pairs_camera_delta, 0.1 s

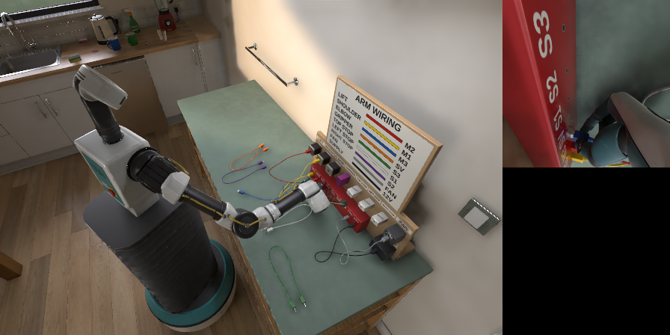R 319 93 1268, 19 -63 75, 2 77 64, 1, tips 15 36 124, 16 58 126, 7 45 62, -10 44 55, -22 42 50. Base. Camera 1039, -6 -69 -72

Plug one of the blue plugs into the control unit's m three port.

position x=+0 y=-1 z=+0 rotation rx=+0.1 ry=+0.1 rz=+0.0 grip=-1 thumb thumb_x=+3 thumb_y=+28 thumb_z=-12 index index_x=+6 index_y=-31 index_z=-16 middle middle_x=+0 middle_y=+0 middle_z=+0 ring ring_x=+0 ring_y=+0 ring_z=+0 little little_x=+1 little_y=+0 little_z=+1 | base forward=+0 left=+0 turn_left=+0.0
